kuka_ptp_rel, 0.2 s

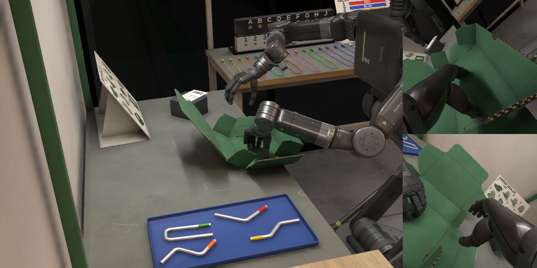R joints 75 50 -82 119 31 -69 70, 510 -149 985, 26 3 -97, 96 13 26, 71, tips 15 4 125, 21 90 125, 4 90 125, -13 90 122, -27 91 108. L joints 45 13 -33 75 67 -87 -60, 498 46 865, 2 -3 -100, 5 100 -3, 96, tips 15 13 122, 21 -106 124, 4 -107 125, -13 -107 121, -28 -103 103. Torso joints 320. Base. Camera 959 1402 1646, -17 -88 -44, -98 21 -6

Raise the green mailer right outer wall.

R: PTP_REL {A1 -5.76, A2 6.13, A3 -0.69, A4 8.22, A5 -13.49, A6 -2.79, A7 8.29}
R: GRIP(70.2)
L: SET_thumb({thumb_x -0.4, thumb_y -0.3, thumb_z -0.9})
